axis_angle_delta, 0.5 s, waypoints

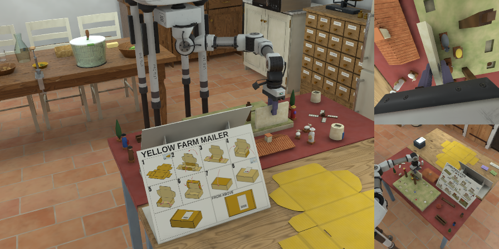R 784 184 99, 0 -1 -100, -100 3 0, 22. Base. Camera 2059 -751 847, -82 33 -46, 40 92 -5

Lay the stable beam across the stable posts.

position: -0.1 -1.0 6.7; gripper: 3.8
base: 0.0 0.0 0.0
